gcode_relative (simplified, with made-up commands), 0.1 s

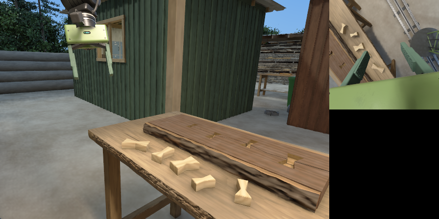R 532 -129 1199, 9 -38 -92, -100 0 -9, 84. Base. Camera 502 -739 1245, 37 90 -25, 93 -38 3

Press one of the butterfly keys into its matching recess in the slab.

G91 G1 X16.2 Y-9.5 Z-14.4 A-1.8 B0.2 C-0.1 S84.0
